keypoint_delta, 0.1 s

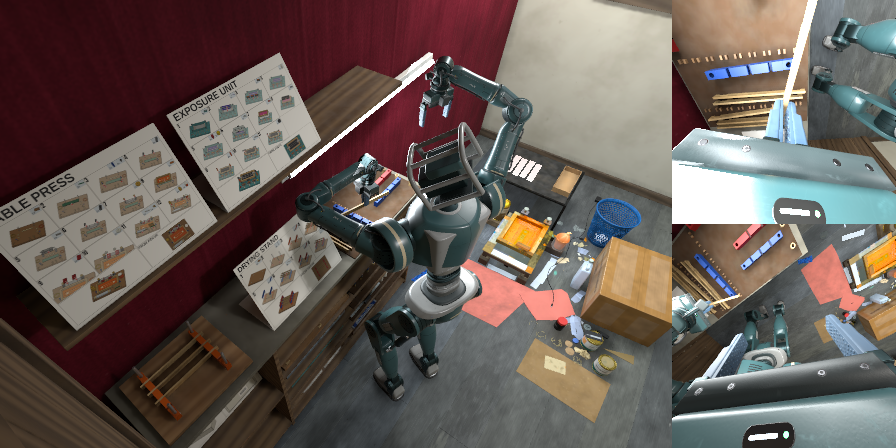R 368 932 1391, 0 100 0, 85 0 53, 110. L 108 1241 1246, -1 100 1, 56 1 -83, 5. Base. Camera 1430, -1 74 67, 100 1 0

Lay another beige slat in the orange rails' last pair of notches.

R500500500499500499499500499 L464495446498500504503500496 B500500500
